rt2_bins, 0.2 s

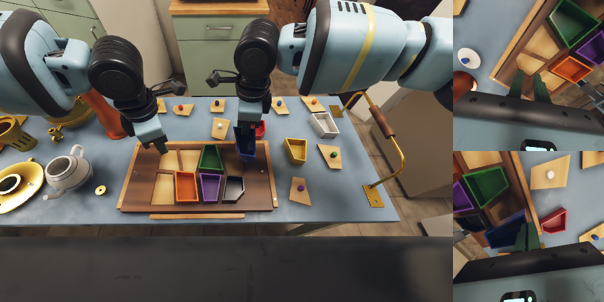R 504 -51 837, -1 0 -100, 100 -10 -1, 3. L 454 165 836, 0 0 -100, -90 -44 0, 22. Base. Head 0 58. Camera 210 0 1205, 52 0 -85, 0 -100 0

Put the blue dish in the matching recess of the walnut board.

0 121 146 121 129 128 144 254 140 133 124 128 128 100 205 128 128 128 128 128
